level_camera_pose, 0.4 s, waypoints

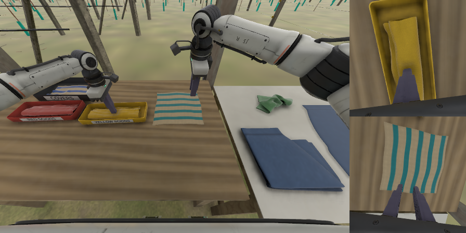R 83 323 441, 0 98 18, 0 -18 98, 28. L -321 438 425, 0 100 1, 5 1 -100, 0. Base. Head 0 49. Camera 469, 0 75 66, 100 0 0
R521581360500598518500482598028 L420610356500600501505501400000 B500500500 E500500

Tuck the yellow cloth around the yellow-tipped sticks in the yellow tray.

L420610353500600500505500400000
